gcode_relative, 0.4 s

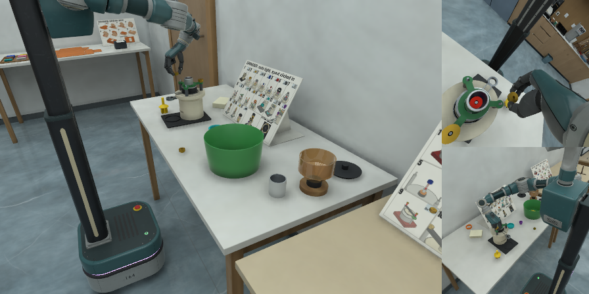R 442 121 971, -1 0 -100, -100 -5 1, 18, tips 15 30 124, 23 64 126, 6 62 125, -10 43 56, -22 42 51. Base. Camera 29 -1288 1333, 36 80 -48, 90 -43 -4

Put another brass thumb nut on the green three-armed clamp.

G91 G1 X11.9 Y-5.9 Z-11.7 A0.1 B-0.2 C5.7 S3.4
